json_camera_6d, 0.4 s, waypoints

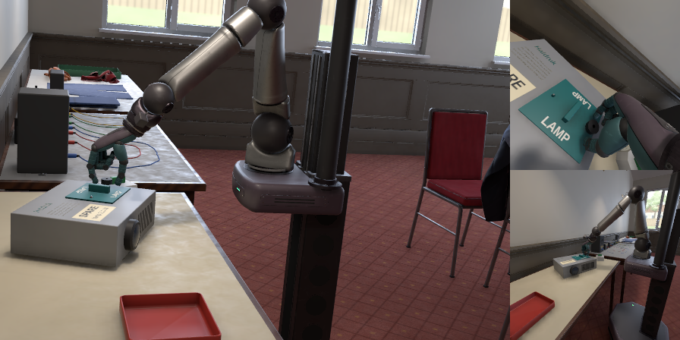R -363 23 1593, -9 97 23, -99 -8 -7, 24, tips 15 19 125, 15 73 125, 6 44 74, -10 40 66, -21 39 60. Camera 539, 9 -97 -23
{"arm": {"position": [-0.363, 0.023, 1.593], "rotation": [0.048, 0.233, -0.971, -0.994, -0.081, -0.068], "gripper": 0.024, "thumb": [0.015, 0.019, 0.125], "index": [0.015, 0.073, 0.125], "middle": [0.006, 0.044, 0.074], "ring": [-0.010, 0.040, 0.066], "little": [-0.021, 0.039, 0.060]}}

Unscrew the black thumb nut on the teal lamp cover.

{"arm": {"position": [-0.362, 0.021, 1.593], "rotation": [-0.122, 0.218, -0.968, -0.988, -0.119, 0.098], "gripper": 0.023, "thumb": [0.014, 0.020, 0.125], "index": [0.015, 0.074, 0.125], "middle": [0.006, 0.044, 0.074], "ring": [-0.010, 0.040, 0.066], "little": [-0.021, 0.039, 0.059]}}
